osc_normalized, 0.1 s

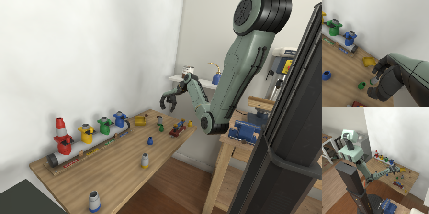R 443 -326 201, 1 0 -100, 97 -24 1, 46, tips 19 23 148, 30 89 150, 8 89 150, -13 49 80. Base. Camera 120 588 610, 35 -85 -38, -90 -41 10

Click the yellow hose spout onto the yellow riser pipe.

[-0.074, -0.124, -0.046, -0.001, 0.004, -0.008, 0.19, 0.000, 0.000, 0.000, 0.000, 0.000, 0.000, 0.000, 0.000, 0.000, 0.000, 0.000, 0.000, 0.000, 0.000, 0.000]
